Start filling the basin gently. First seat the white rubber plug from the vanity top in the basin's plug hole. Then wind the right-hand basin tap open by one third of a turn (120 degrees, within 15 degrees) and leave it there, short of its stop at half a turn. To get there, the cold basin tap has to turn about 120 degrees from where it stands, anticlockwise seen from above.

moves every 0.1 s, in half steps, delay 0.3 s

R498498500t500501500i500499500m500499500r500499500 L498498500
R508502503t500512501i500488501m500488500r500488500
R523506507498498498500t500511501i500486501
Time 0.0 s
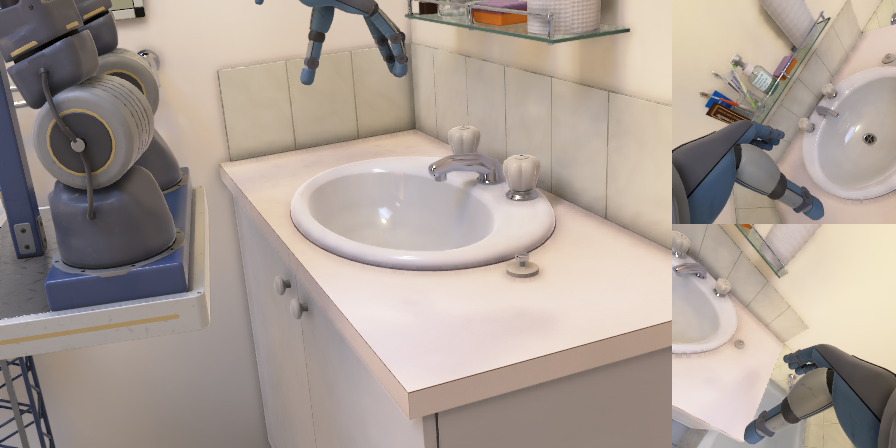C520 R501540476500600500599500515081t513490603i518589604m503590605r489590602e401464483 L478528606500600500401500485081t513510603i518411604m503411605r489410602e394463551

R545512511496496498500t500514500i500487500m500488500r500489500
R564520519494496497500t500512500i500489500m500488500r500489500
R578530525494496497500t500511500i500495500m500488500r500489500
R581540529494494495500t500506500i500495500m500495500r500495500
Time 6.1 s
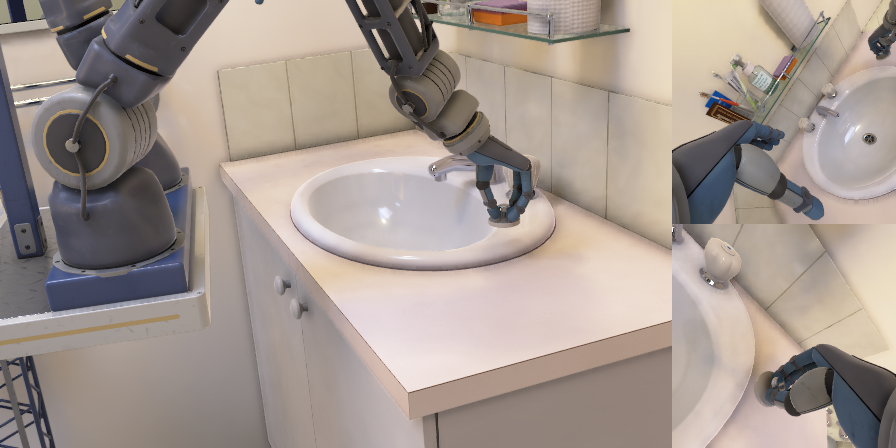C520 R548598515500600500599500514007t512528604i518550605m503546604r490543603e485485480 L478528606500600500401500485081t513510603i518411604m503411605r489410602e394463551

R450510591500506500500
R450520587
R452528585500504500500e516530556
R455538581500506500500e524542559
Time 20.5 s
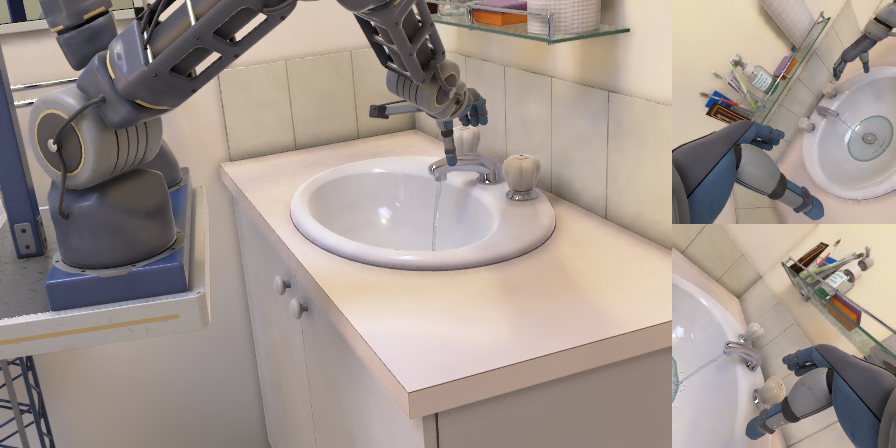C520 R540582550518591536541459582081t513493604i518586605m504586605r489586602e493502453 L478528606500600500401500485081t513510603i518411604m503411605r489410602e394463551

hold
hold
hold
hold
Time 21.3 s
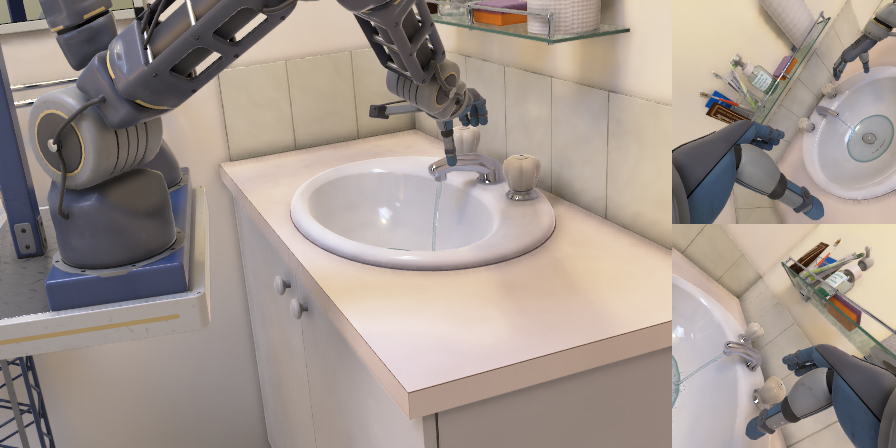C520 R540582550518591536541459582081t513493604i518586605m504586605r489586602e493502453 L478528606500600500401500485081t513510603i518411604m503411605r489410602e394463551

done
